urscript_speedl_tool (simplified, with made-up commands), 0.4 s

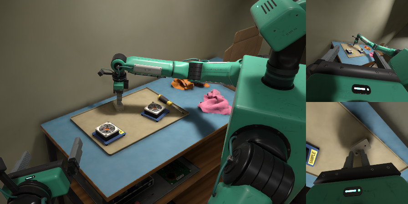R -128 799 1263, 0 100 0, 0 0 100, 24. L -194 438 478, -4 7 100, 94 -33 6, 110. Base. Camera 853, 3 53 84, 100 -5 0

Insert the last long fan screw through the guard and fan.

right: speedl(in_tool([0.001, -0.001, 0.000, 0.00, 0.00, 0.00]), a=5)
right: rq_move(255)
left: speedl(in_tool([0.000, 0.000, 0.000, 0.00, 0.00, 0.00]), a=5)
left: rq_move(0)
set_base([0.000, 0.000, 0.000])
